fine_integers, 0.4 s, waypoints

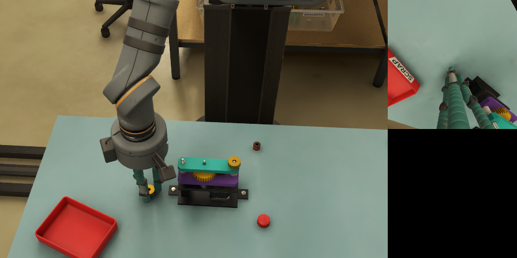R 609 -202 16, -1 0 -100, -99 12 1, 24. Base. Camera 1155 -46 857, -65 -7 -76, -8 100 -2
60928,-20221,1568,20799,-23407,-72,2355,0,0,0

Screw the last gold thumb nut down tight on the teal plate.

60801,-19031,11183,25731,-17949,-87,1345,0,0,0
